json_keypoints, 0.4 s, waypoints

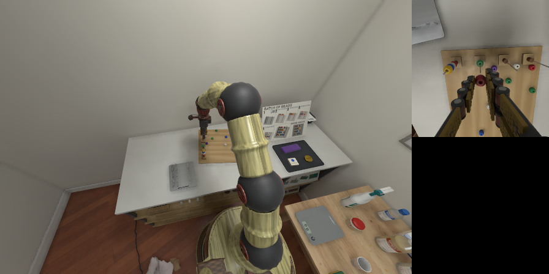R 671 72 1004, 1 0 -100, 99 -16 1, 20. Base. Head -11 51. Camera 54 178 1746, 62 -12 -77, -19 -98 0
{"arm": {"points": [669.8, 72.0, 1124.4, 650.8, 74.7, 1004.3, 690.3, 68.5, 1004.5]}, "base": [0.0, 0.0, 0.000], "head": [-0.191, 0.882]}

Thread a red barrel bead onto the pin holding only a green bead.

{"arm": {"points": [670.7, 75.1, 1106.4, 653.5, 78.4, 986.3, 689.1, 72.6, 986.5]}, "base": [0.5, 0.0, 0.000]}
